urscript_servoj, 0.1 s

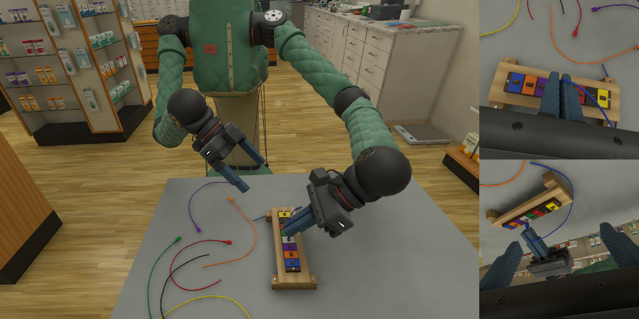R joints 53 -7 -31 77 -129 86 149, 902 250 942, 16 69 -70, -97 22 0, 100. L joints 61 36 -41 59 -83 86 -70, 1005 343 879, 10 -72 -69, -99 -14 0, 3. Torso joints 594. Camera 1368 328 1300, -81 -18 -56, -17 98 -7
servoj([0.9185, -0.1166, -0.5414, 1.3454, -2.2584, 1.4933, 2.6050]) # right
rq_move(24) # right
servoj([1.0715, 0.6252, -0.7199, 1.0351, -1.4447, 1.4953, -1.2173]) # left
rq_move(248) # left
set_torso([0.594])

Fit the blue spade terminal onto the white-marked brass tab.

servoj([0.9192, -0.1173, -0.5415, 1.3428, -2.2582, 1.4926, 2.6040]) # right
servoj([1.0711, 0.6231, -0.7219, 1.0279, -1.4465, 1.4954, -1.2216]) # left
rq_move(255) # left
